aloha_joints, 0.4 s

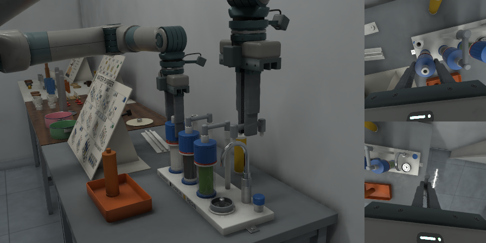R joints 120 25 -124 79 -59 77 24, 694 -196 255, 0 0 -100, 30 -95 0, 10. L joints 92 37 -90 104 92 -91 -100, 596 176 148, 0 0 -100, 23 -97 0, 57. Torso joints 632. Base. Camera 476 -868 468, 13 95 -27, 99 -15 -4
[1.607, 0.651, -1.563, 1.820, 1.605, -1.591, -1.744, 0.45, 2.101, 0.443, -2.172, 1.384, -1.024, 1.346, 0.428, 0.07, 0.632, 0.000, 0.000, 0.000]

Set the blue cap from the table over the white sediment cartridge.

[1.597, 0.650, -1.560, 1.820, 1.596, -1.593, -2.537, 0.56, 2.099, 0.444, -2.173, 1.386, -1.026, 1.342, 0.429, 0.00, 0.634, 0.000, 0.000, 0.000]
